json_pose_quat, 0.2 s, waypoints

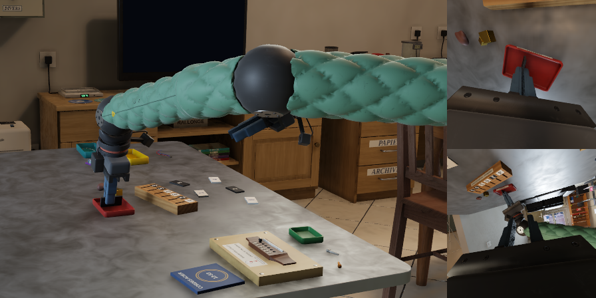R 801 147 183, 63 63 -45, -71 71 1, 26. L 1054 278 28, 23 -17 -96, -77 56 -29, 3. Camera 50 1581 514, 47 -86 -22, -87 -48 3
{"right": {"position": [0.801, 0.147, 0.183], "rotation": [0.483, -0.325, 0.787, 0.203], "gripper": 0.026}, "left": {"position": [1.054, 0.278, 0.028], "rotation": [0.066, -0.448, 0.882, -0.131], "gripper": 0.003}}

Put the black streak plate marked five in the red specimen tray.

{"left": {"position": [1.054, 0.278, 0.027], "rotation": [0.065, -0.448, 0.882, -0.131], "gripper": 0.043}}
